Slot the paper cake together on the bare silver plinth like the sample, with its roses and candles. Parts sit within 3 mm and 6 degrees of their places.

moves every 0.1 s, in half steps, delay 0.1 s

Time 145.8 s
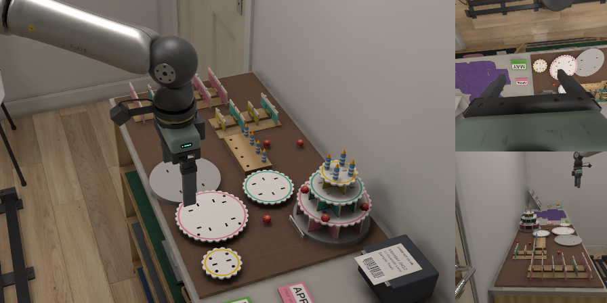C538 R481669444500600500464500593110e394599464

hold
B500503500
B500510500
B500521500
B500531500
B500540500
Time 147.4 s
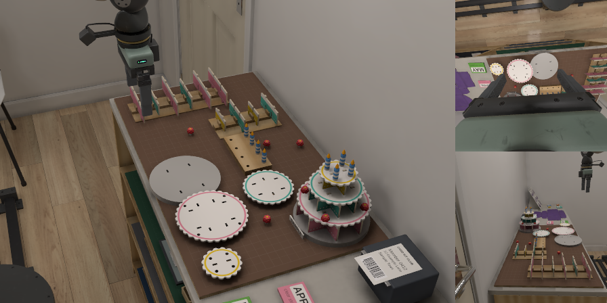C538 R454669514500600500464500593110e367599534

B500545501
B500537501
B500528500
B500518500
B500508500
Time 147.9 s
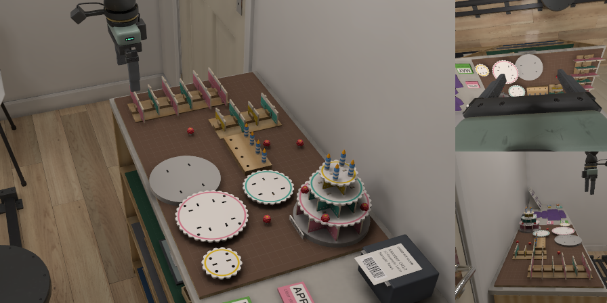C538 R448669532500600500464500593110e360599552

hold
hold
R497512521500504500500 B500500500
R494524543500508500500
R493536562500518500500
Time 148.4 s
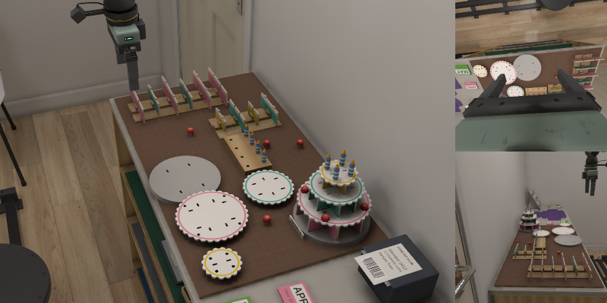C538 R447672537500600500467500594110e359598553

R492544572500530500500
R489554589500544500500
R488560599500554500460
R488560599500560500460
R488558595500564500460
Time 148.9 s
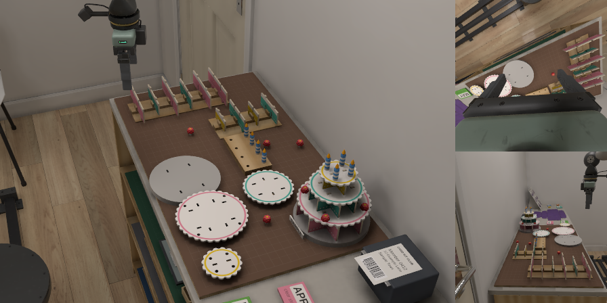C538 R444687561500600500509500600080e359597563

R488558593500566500460
R489558591500564500460
R489558589500564500481
R489560589502564498500
R489564593502564498500
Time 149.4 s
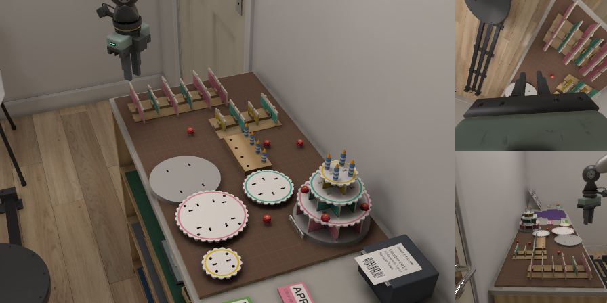C538 R441704586500600500565500576022e363600574

R490566597500562500500
R488568593500556500500
R488568585500546500500
R491562564500530500500
R497554545502516500500
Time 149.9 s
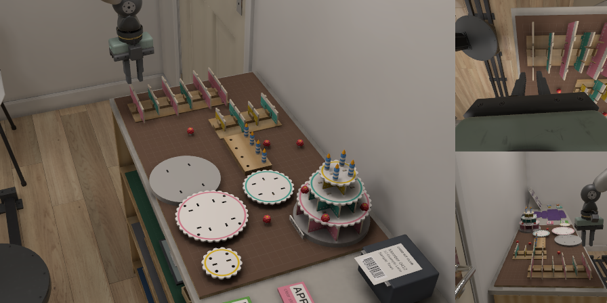C538 R438722609500600499592501539022e370607589

R497540523
R499530506500502500500
R500518500
R500506500
hold
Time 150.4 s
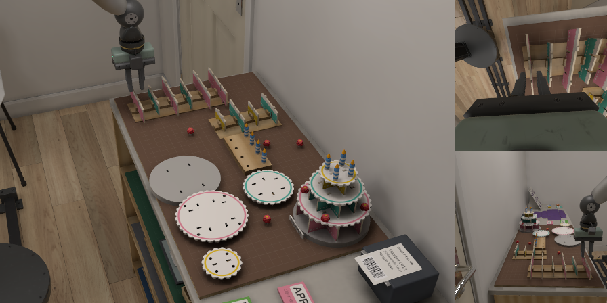C538 R437729612500600500593500536022e373611592

R500500500
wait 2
R498520498
R498538498502498500500
R500542500
R500532500500500498500
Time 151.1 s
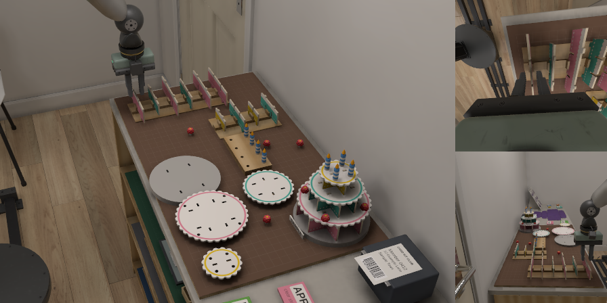C538 R437735612500600501593500536022e376613593

R500520500
R500510500
hold
hold
R500500500500500500478
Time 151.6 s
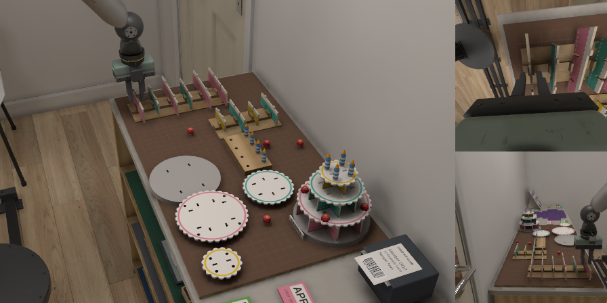C538 R437738612500600500593500536022e377615594

hold
hold
hold
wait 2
R500476500
R501452496
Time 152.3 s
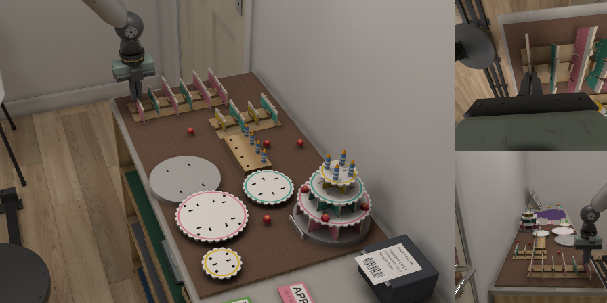C538 R437737612500600500593500536003e376614593

R516446471
R536456444500498502500
R549470422e517500451
R554482411500498500500
R555490407500496500500
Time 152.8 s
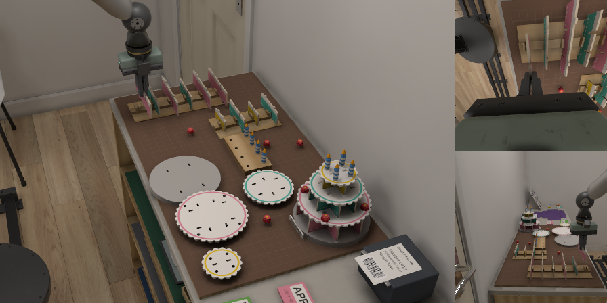C538 R447726596500600500593500537003e377611583

R557494409500496500500
R557496407500496498500
R557500407500496498500
R557502407500496500500
R557504407500496500500
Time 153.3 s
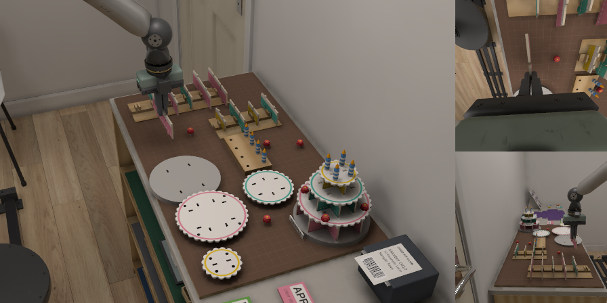C538 R463725570500600501591500541003e386619571

R557504407500496500500
R557508409
R555512409498496498500
R554516411
R546524426500498500500
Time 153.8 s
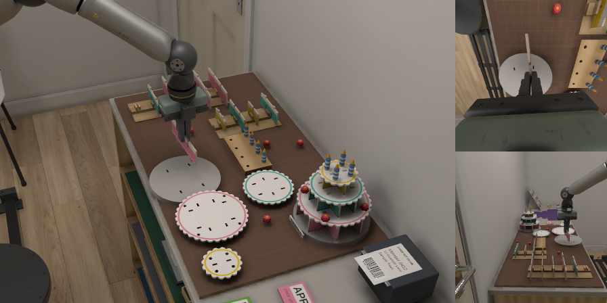C538 R478727545500600500590500544003e396633559

R534532446
R518530471
R505526491500500498500
R500516500
R498508502
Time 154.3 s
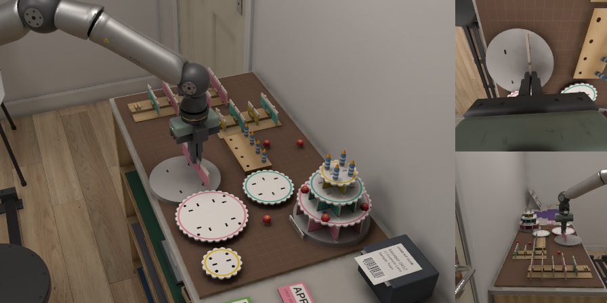C538 R483735538500600500589500545003e401642554

hold
hold
hold
R502504498503500495500
R502508498505500491500
R500506498503500493500
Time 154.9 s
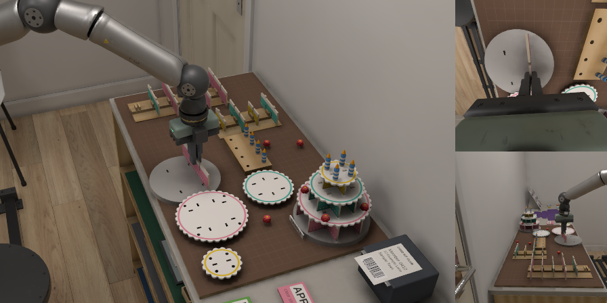C538 R483736537502600502589497545003e400641553

R498504502
R496504501
R493506497
R498506498499500504500
R500508500497502507500
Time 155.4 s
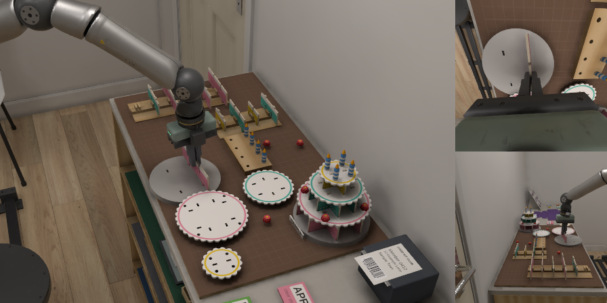C538 R483736537505600502589494545003e400640553

R502510502497500507500
R502510502497500507500
R502510500
R502512500
hold
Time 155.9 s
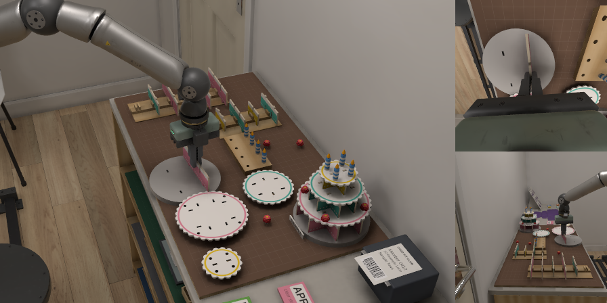C538 R483737538500600499590500544003e401644555

hold
R500508498
R500506498
R500508498
R500512498
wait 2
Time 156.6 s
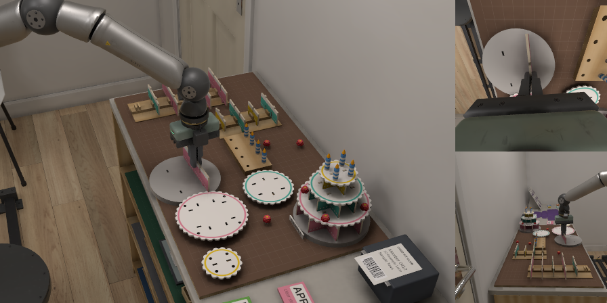C538 R483738538501600499590500544003e401644555

R500518498
R500522498
hold
hold
hold
R502524498
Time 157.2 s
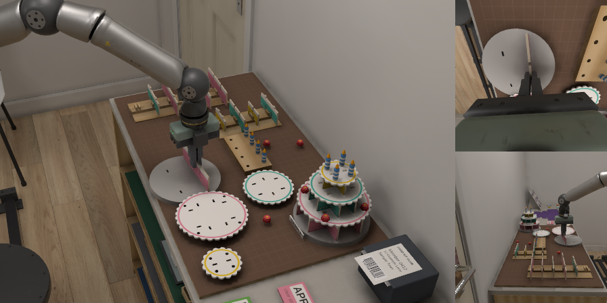C538 R483738538501600499590500544003e402644555

R502526498
hold
hold
R500514498502500500500
R500502500500500498500
R500498500
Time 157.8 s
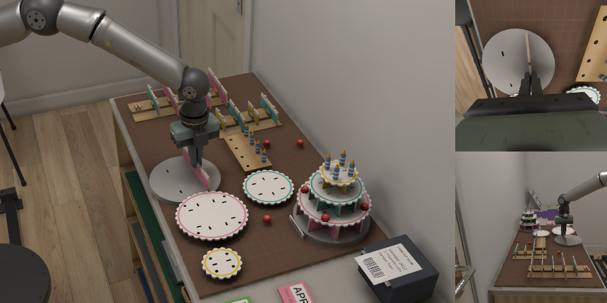C538 R483738538501600499590500544003e401643555

hold
R500498502
R499498504
R497498507
R495498509500500500500
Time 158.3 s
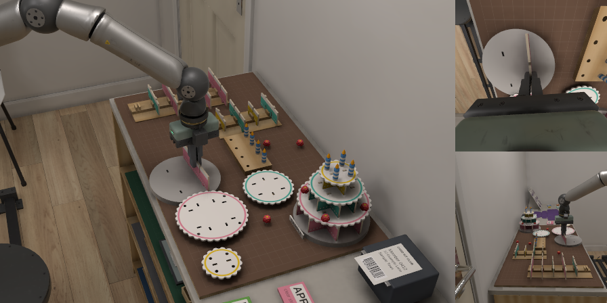C538 R483738538501600498590500544003e401642556

hold
hold
hold
R498500502
R500500500503500504500
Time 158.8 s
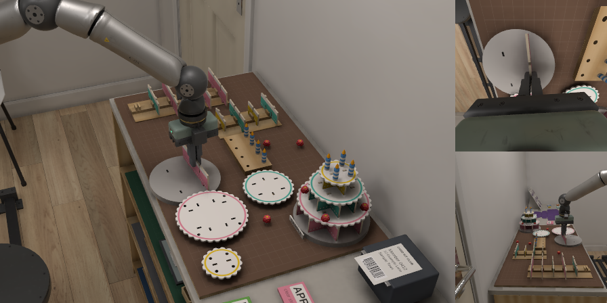C538 R483737538502600497590499544003e401642556

R502496498505500503500
R502492498505500503500
R500492498504500501500
R500494498504500501500
R500496498
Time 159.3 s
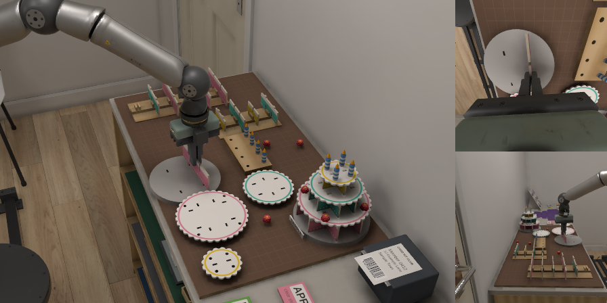C538 R483736538500600501590500544003e401643554

hold
hold
R492500487
R482498472
R479498467502498500500
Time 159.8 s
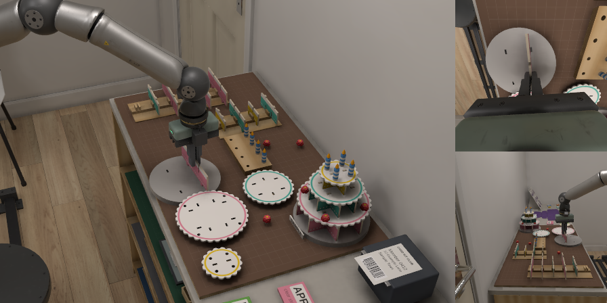C538 R481736535499600501590500544003e400642553

R481500470
R491500477
R500500486
R506500487
R506500487
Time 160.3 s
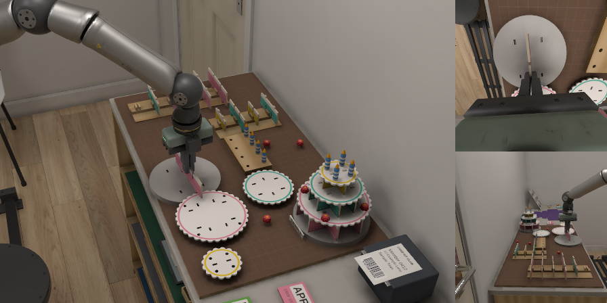C538 R479736529499600502589500545003e399641549

R506500489
R505502491
hold
R500500500
R497498507
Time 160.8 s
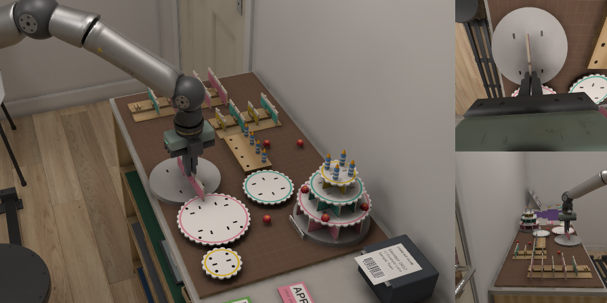C538 R480736527499600502589500545003e400642548

R496498515
R504498526
R512498537
R516498540
R516498538
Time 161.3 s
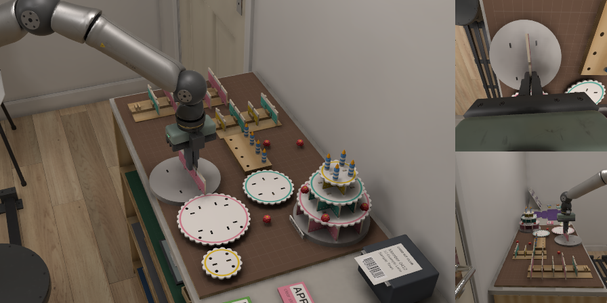C538 R482735535499600502589500545003e400642552

R509498523
R501500508
hold
hold
hold
R500504500501502496500e494492489
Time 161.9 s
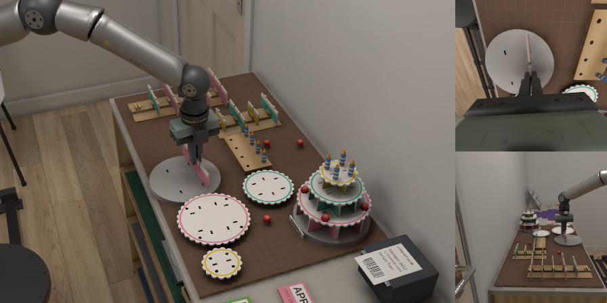C538 R483735538499600502589500545003e401643554

R500508500503502491500e490484487
R500506500503500491500
R500504500
R498504498
R493504497
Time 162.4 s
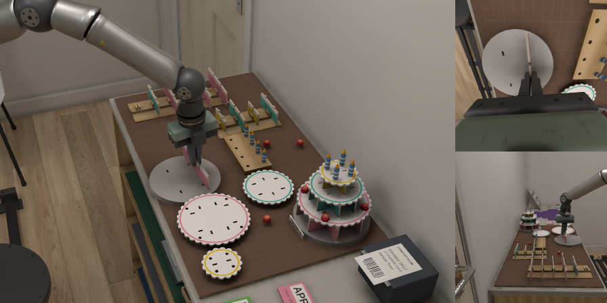C538 R483736538504600503589495545003e399640552

R496504499499500504500
R502506502497500507500
R502508502497500509500
R502508502497500507500
R502510502
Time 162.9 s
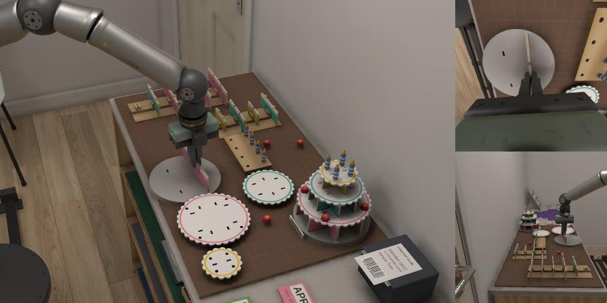C538 R483737538500600502590499545003e401644553

R500508500
R500504500
hold
hold
R500502500500500500517
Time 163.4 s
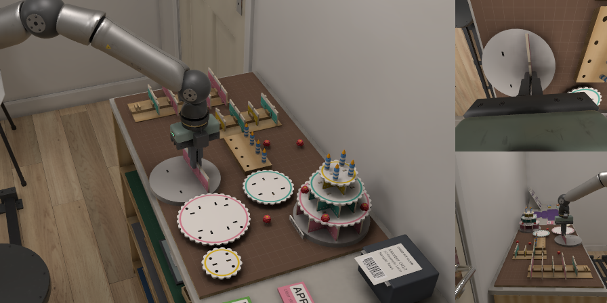C538 R483738538499600501590500545003e402644553

R500500500
hold
hold
hold
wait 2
R500476500
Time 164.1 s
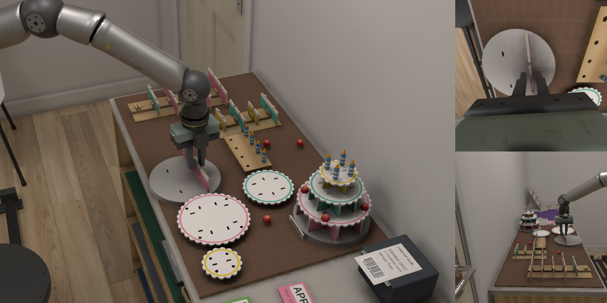C538 R483738538499600501590500545020e402644553

R501454506
R505450536
R508462570502502498500
R512470593501502496500
R513478599501502496500
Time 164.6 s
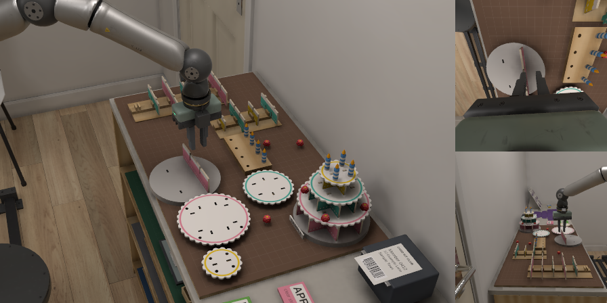C538 R484727551501600502590498544020e399638560

R516484605503502493500
R516488605503504491500
R514490605503504491500
R516492607503504491500
R514492607503504491500
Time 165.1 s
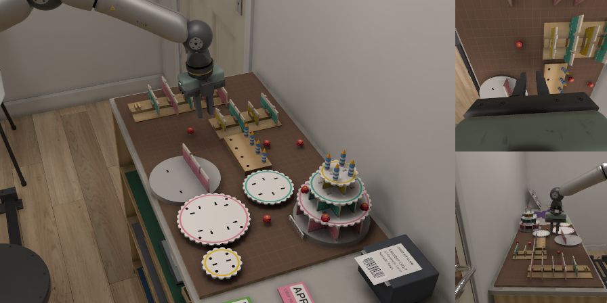C538 R489724580508600504591491540020e398636574

R514494605503504491500
R516496605505502491500
R516498605505502491500
R516500607503504491500
R514502607503504493500
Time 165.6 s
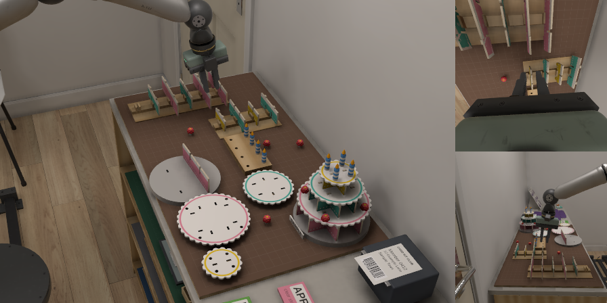C538 R493723609517598507591482537020e398640588

R513506603503502493500
R515510599503502493500
R512518583501502496500
R509526563
R505528534
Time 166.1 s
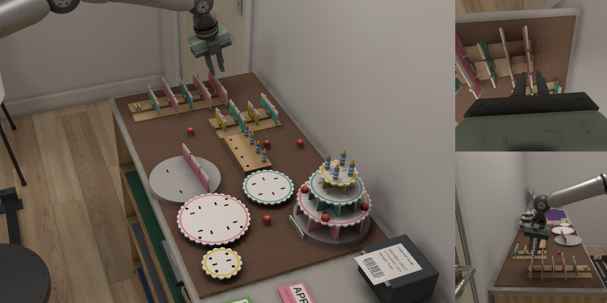C538 R496727634520598508591478535020e399654600

R501526510
R500516500
R500508500
hold
R500500500
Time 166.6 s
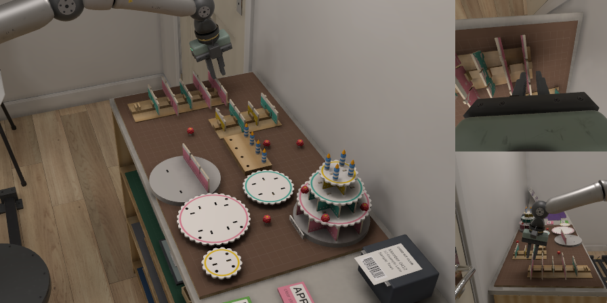C538 R496731635521598508591478535020e400657601

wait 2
R500528500
R498552500
R498544500
R496516499
R489504496499500504500
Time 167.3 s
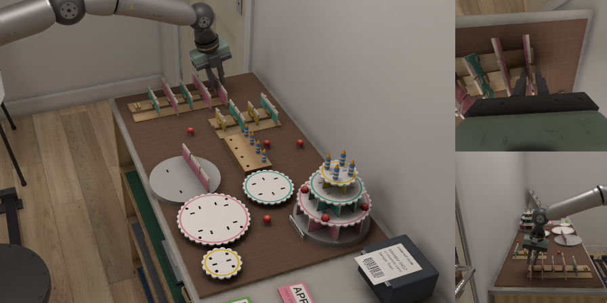C538 R495739635521598508591478535020e400660601

R483500494497500509500
R481500493496500511500
R478500491496500511500
R478502491496500511500
R476500491496500511493
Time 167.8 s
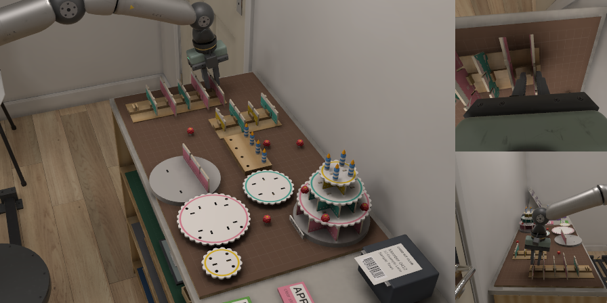C538 R490739633512599505593487536020e400659601

R478502491496500511500
R478502491496500511500
R485502494
hold
hold
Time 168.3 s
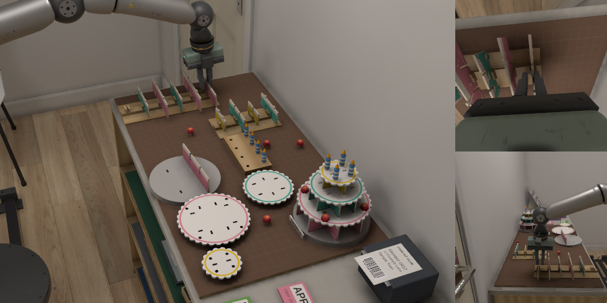C538 R486739631506600502593494536013e400659601

R500502500500500502486
hold
hold
hold
hold
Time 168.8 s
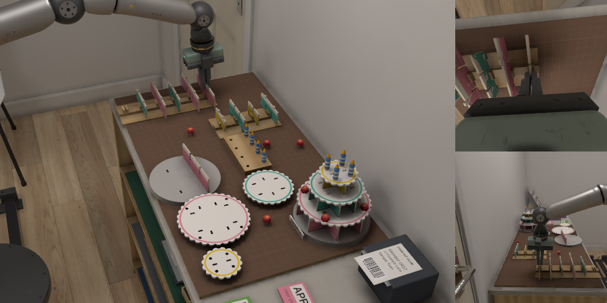C538 R486739631505600502593495536003e400659601

hold
R500478500
R499452496
R497432478
R494428458
